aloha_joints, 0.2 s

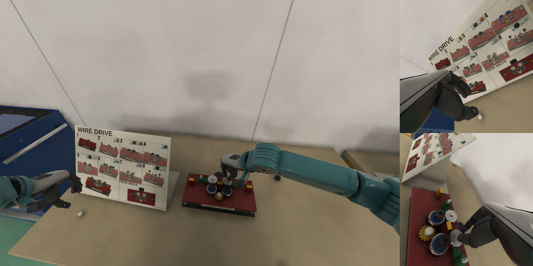R joints 56 49 -67 118 41 -65 42, 463 -157 114, 0 0 -100, 90 43 0, 0, tips 15 37 124, 16 57 126, 6 43 74. L joints 68 89 -79 129 50 -53 54, 408 371 165, 0 1 -100, -100 0 0, 33, tips 16 -23 125, 24 -70 126, 7 -70 126. Torso joints 379. Base. Camera 131 -9 599, 79 -9 -61, -11 -99 0
[1.188, 1.553, -1.372, 2.252, 0.879, -0.934, 0.936, 0.34, 0.016, -0.023, 0.125, 0.024, -0.070, 0.126, 0.007, -0.070, 0.126, 0.972, 0.861, -1.178, 2.056, 0.716, -1.130, 0.730, 0.00, 0.015, 0.037, 0.124, 0.016, 0.057, 0.126, 0.006, 0.043, 0.074, 0.379, 0.000, 0.000, 0.000]

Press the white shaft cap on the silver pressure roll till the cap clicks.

[1.188, 1.553, -1.372, 2.252, 0.879, -0.934, 0.936, 0.34, 0.015, -0.023, 0.125, 0.024, -0.070, 0.126, 0.007, -0.071, 0.126, 0.972, 0.861, -1.178, 2.056, 0.716, -1.130, 0.730, 0.00, 0.015, 0.042, 0.124, 0.017, 0.052, 0.125, 0.006, 0.043, 0.074, 0.379, 0.000, 0.000, 0.000]
